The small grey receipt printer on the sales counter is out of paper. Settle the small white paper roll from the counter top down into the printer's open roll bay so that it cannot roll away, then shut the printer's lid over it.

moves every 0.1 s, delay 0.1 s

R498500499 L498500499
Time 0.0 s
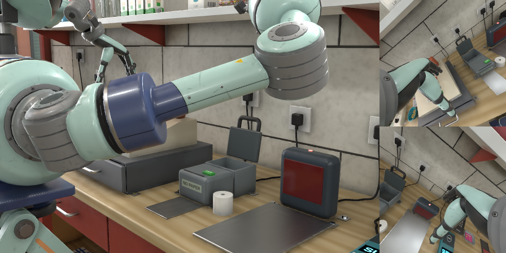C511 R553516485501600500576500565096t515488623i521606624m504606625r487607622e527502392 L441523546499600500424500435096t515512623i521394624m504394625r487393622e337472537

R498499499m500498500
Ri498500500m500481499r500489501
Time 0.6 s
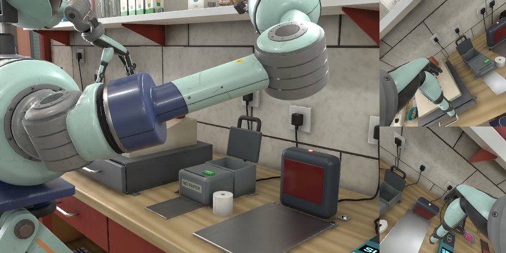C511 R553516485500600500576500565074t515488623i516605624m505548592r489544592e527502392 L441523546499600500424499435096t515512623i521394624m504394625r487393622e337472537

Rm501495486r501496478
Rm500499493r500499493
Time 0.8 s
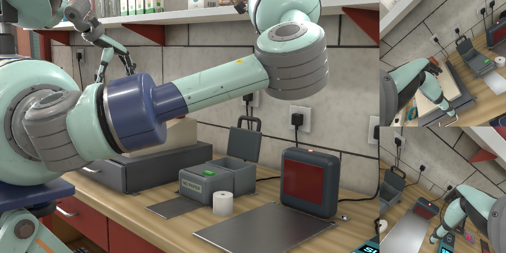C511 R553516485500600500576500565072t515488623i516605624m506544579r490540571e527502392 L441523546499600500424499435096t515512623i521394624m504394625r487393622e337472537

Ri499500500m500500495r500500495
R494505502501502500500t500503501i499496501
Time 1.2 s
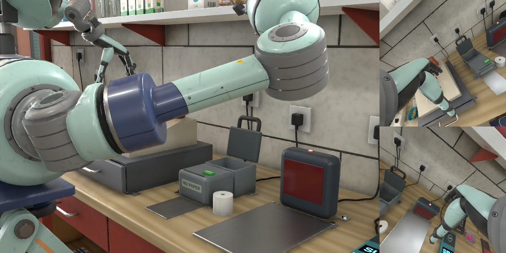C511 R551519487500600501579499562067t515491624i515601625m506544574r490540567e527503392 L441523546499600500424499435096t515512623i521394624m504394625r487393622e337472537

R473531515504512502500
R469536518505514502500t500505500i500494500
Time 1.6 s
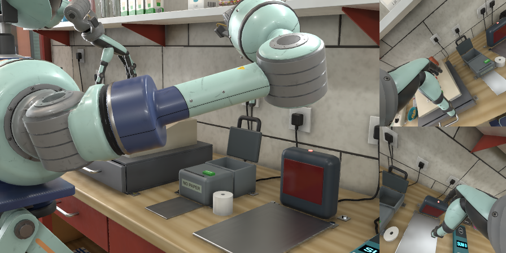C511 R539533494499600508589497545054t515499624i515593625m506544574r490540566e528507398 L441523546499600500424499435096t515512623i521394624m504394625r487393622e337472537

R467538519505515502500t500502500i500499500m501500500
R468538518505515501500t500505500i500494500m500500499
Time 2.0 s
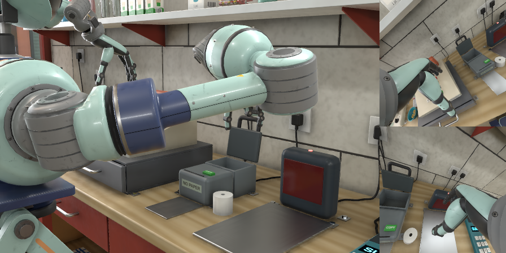C511 R527550502500599515597497525048t515504625i515588626m506544574r490540566e528512409 L441523546499600500424499435096t515512623i521394624m504394625r487393622e337472537

R476544512505514502500
R480547510504514502500
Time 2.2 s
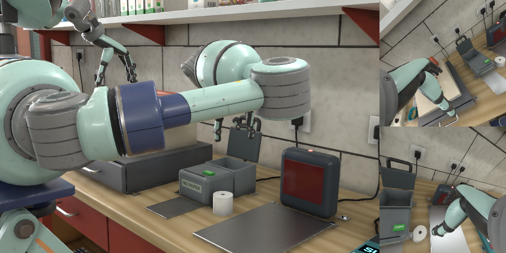C511 R522559505500598519599497515051t515502625i515591626m506544575r490540566e528516415 L441523546499600500424499435096t515512623i521394624m504394625r487393622e337472537

R484549508504513502500
R489548505504512502500
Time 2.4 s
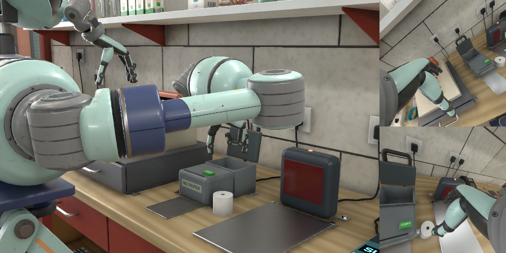C511 R519569508500598521600498505051t515502625i515592626m506544575r490540566e527522420 L441523546499600500424499435096t515512623i521394624m504394625r487393622e337472537

R492545502504511501500
R495536500503509501500
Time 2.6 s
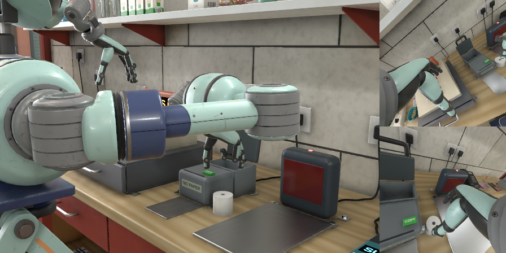C511 R517579509501597524600499497051t515502625i515592626m506544575r490540566e527528423 L441523547499600500424499435096t515512623i521394624m504394625r487393622e337472537

R497526499502506500500
R499515499501503500500
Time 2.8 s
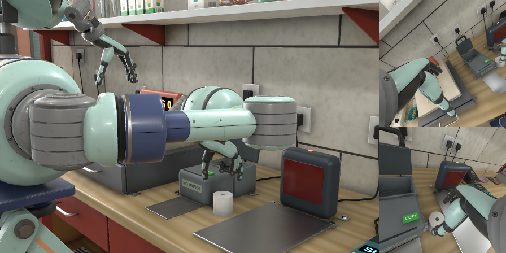C511 R517585509502597526600500492051t515502625i515592626m506544575r490540566e526531424 L441523546499600500424499435096t515512623i521394624m504394625r487393622e337472537

hold
R499500499
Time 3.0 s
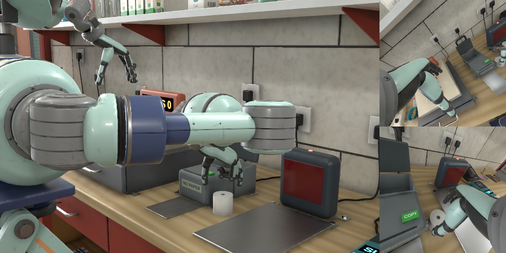C511 R517587509502597526600500491051t515502625i515592626m506544575r490540566e526532424 L441523546499600500424499435096t515512623i521394624m504394625r487393622e337472537

hold
hold
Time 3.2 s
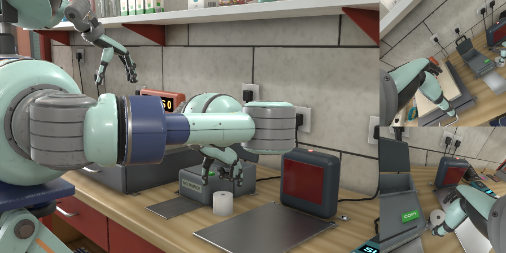C511 R517587509502597526600500491051t515502625i515592626m506544575r490540566e526532424 L441523546499600500424499435096t515512623i521394624m504394625r487393622e337472537

hold
hold
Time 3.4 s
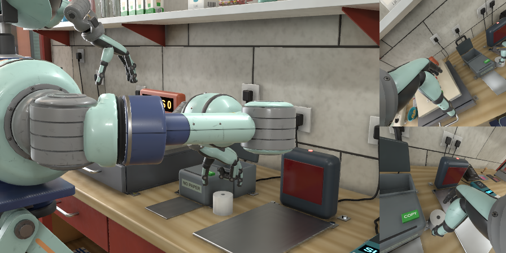C511 R517587509502597526600500491051t515502625i515592626m506544575r490540566e526532424 L441523546499600500424499435096t515512623i521394624m504394625r487393622e337472537

R497498498
hold
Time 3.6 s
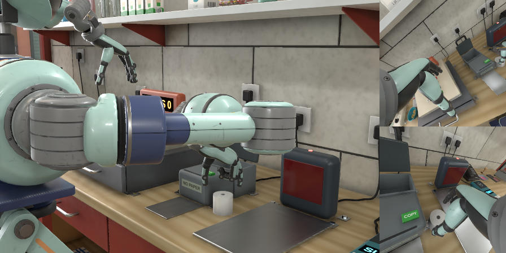C511 R517587509502597526600500491051t515502625i515592626m506544575r490540566e526532424 L441523546499600500424499435096t515512623i521394624m504394625r487393622e337472537

R498498499
hold
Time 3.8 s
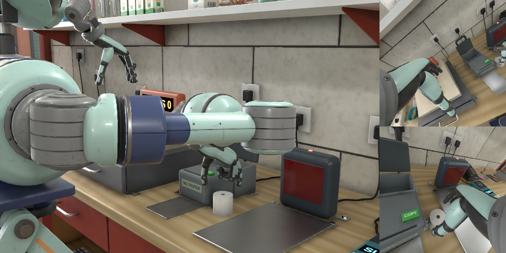C511 R516587508502597526600500491051t515502625i515592626m506544575r490540566e526532424 L441523546499600500424499435096t515512623i521394624m504394625r487393622e337472537

hold
R501507499
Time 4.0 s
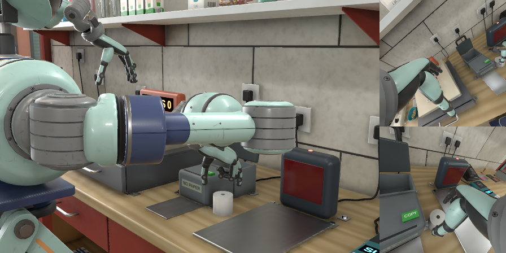C511 R517586508502597526600500491051t515502625i515592626m506544575r490540566e526532424 L441523546499600500424499435096t515512623i521394624m504394625r487393622e337472537

R503515500
R503521499t500508500i500492500m500500498
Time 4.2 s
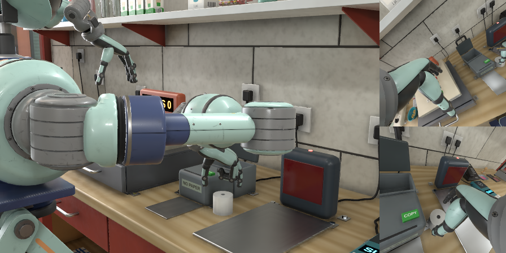C511 R517590509502597526600500491051t515502625i515592626m506544575r490540566e526534424 L441523546499600500424499435096t515512623i521394624m504394625r487393622e337472537

R501521499t500499500i500501500m500500499
R499518499t500502500i500499500
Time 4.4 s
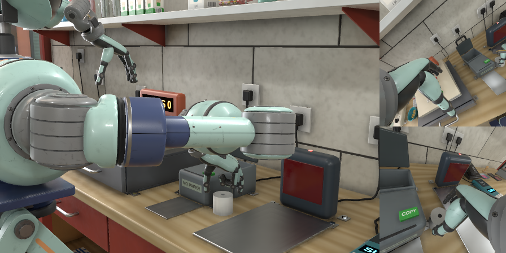C511 R518594509502597526600500491045t515506625i515587626m506544574r490540566e526536424 L441523546499600500424499435096t515512623i521394624m504394625r487393622e337472537

R499512499t500509500i500491500r500500499
R498506499t500499499i500501499m500500501r500500501
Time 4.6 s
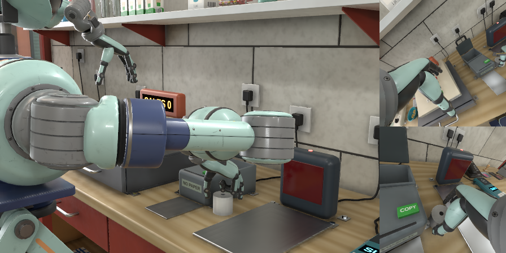C511 R518597509502597526600500491045t515506625i515588626m506544574r490540565e526537424 L441523546499600500424499435096t515512623i521394624m504394625r487393622e337472537

Rt500499500i500501500r500500501
Ri500505499
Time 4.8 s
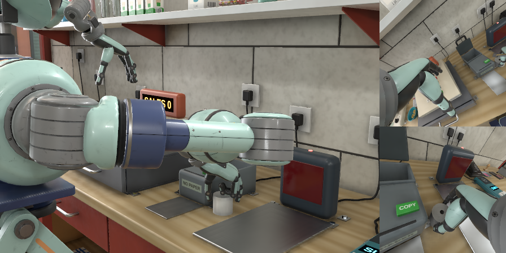C511 R518598509502597526600500491045t515506625i515588626m506544574r490540566e525538424 L441523546499600500424499435096t515512623i521394624m504394625r487393622e337472537

R499499499t500499500i500501500
hold
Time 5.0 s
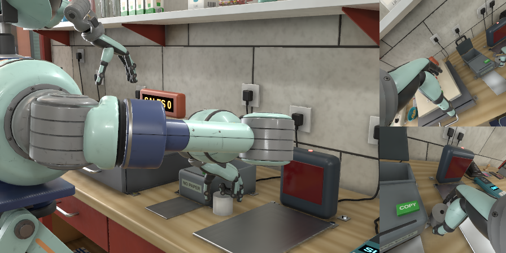C511 R518598509502597526600500491046t515505625i515588625m506544574r490540566e525538424 L441523546499600500424499435096t515512623i521394624m504394625r487393622e337472537

Rt500504499i500496500
Rt500507500i500493500
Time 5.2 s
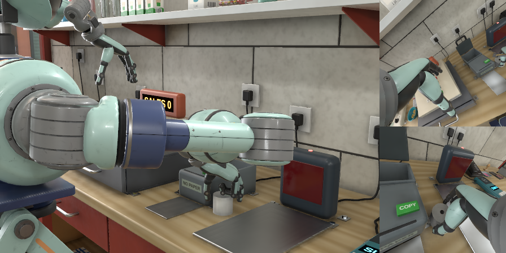C511 R518598509502597526600500491045t515506625i515588625m506544574r490540566e525538424 L441523546499600500424499435096t515512623i521394624m504394625r487393622e337472537

Rt500510500i500490500
Rt500511500i500489500
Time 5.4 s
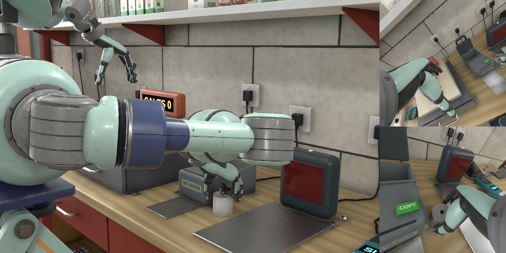C511 R518598509502597526600500491037t515511624i515582625m506544574r490540566e525538424 L441523546499600500424499435096t515512623i521394624m504394625r487393622e337472537

Rt500506500i500494500
Rt500503500i501496500m500500499r500500499
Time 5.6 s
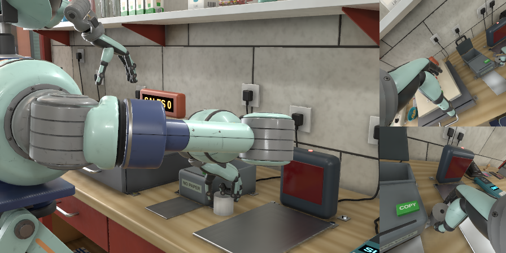C511 R518598509502597526600500491033t515514625i515579626m506544574r490540566e525538424 L441523546499600500424499435096t515512623i521394624m504394625r487393622e337472537

Rt500509499i501490499m500500497r500500497
Rt501516497i502484497
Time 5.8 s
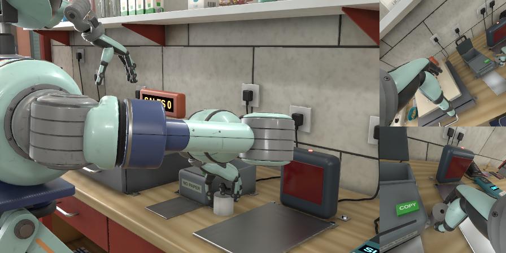C511 R518598509502597526600500491032t515514625i515579626m506544573r490540565e526538424 L441523546499600500424499435096t515512623i521394624m504394625r487393622e337472537

Rm500500497r500500497
Rt501518497i501481497m500500497r500500497
